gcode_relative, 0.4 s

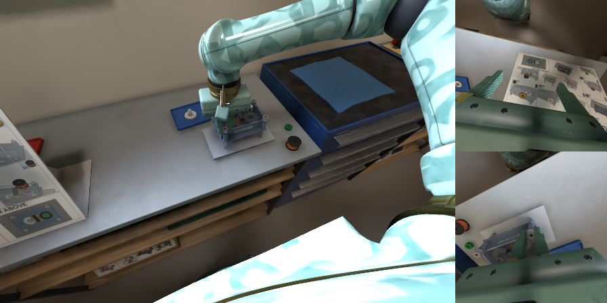R 473 -136 925, 0 0 -100, 16 99 0, 16. L 402 337 1106, 0 -1 -100, 1 100 -1, 110. Base. Head -21 55. Camera 168 -26 1280, 53 -20 -82, -36 -93 0

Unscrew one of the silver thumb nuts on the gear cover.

T1 G91 G1 X-0.4 Y-0.7 Z0.1 A0.0 B0.0 C51.3 S8.6
